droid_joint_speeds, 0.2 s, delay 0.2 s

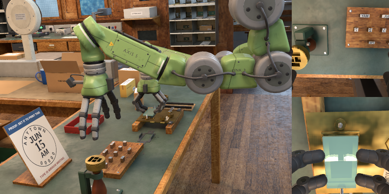R joints -2 -13 65 54 130 135 -48, 501 -180 47, 0 0 -100, -100 -1 0, 37, tips 18 -26 131, 18 27 130, -18 27 130, -18 -26 130. L joints 12 -16 94 41 75 -165 153, 483 285 185, 0 0 -100, 0 -100 0, 126, tips 18 74 147, 18 -74 147, -18 -74 147, -18 74 147. Torso joints 801. Base. Camera 55 1064 535, 33 -89 -30, -94 -33 -7

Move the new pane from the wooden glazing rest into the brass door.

[0.00, -0.02, 0.04, -0.05, 0.03, -0.05, 0.03, 0.82, 0.000, 0.000, 0.000, 0.000, 0.000, 0.000, 0.000, 0.000, 0.000, 0.000, 0.000, 0.000, 0.00, 0.00, -0.02, 0.02, -0.01, 0.01, -0.01, 0.00, 0.000, 0.000, 0.000, 0.000, 0.000, 0.000, 0.000, 0.000, 0.000, 0.000, 0.000, 0.000, 0.004, 0.000, 0.000, 0.00]
